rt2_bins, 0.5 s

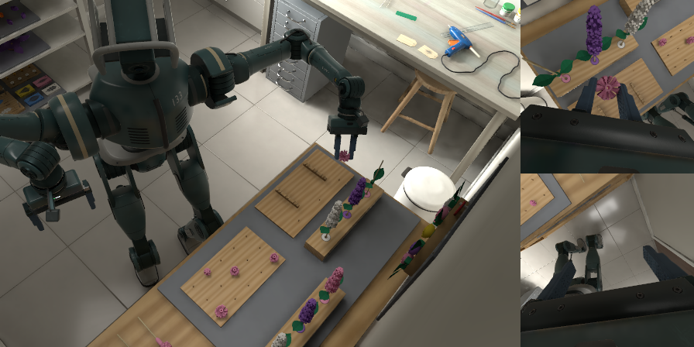R 313 -314 385, 0 0 -100, 0 -100 0, 110. L 411 471 249, 47 -25 -84, -47 -88 0, 33. Base. Camera 980 -279 1369, -46 35 -82, 51 85 8

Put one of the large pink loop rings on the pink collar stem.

0 128 128 128 128 128 128 0 141 188 152 128 128 128 185 128 128 128
